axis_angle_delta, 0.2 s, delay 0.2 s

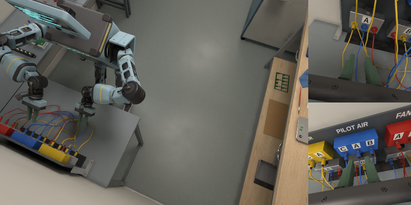R 615 -16 1156, 82 1 -57, 0 -100 -1, 24. L 515 180 1009, 81 0 -58, 0 -100 0, 24. Base. Camera 662 726 2174, -35 -15 -92, -39 92 0

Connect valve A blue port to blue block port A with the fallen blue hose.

right position: -0.4 -0.2 0.5; rotation: -0.38 0.92 -0.05 0.2
left position: -1.6 0.2 0.3; rotation: 0.45 -0.86 0.24 0.1
base: 0.0 0.0 0.0
